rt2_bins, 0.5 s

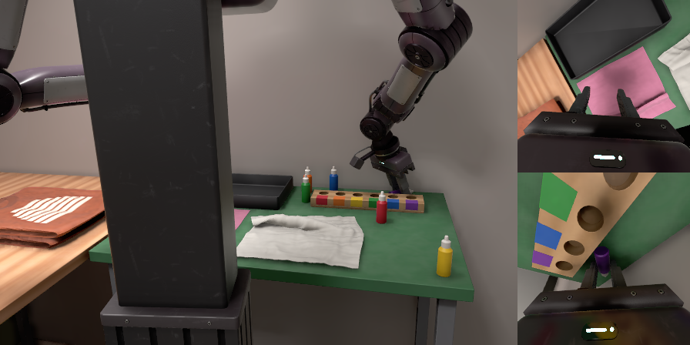R 542 -402 18, 20 -35 -91, 87 49 1, 22. L 412 125 145, 34 0 -94, -67 -71 -24, 50. Base. Camera -594 -161 416, 95 11 -29, 10 -99 -4

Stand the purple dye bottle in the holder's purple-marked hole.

0 123 128 151 128 128 127 217 128 128 128 128 128 128 139 128 128 128
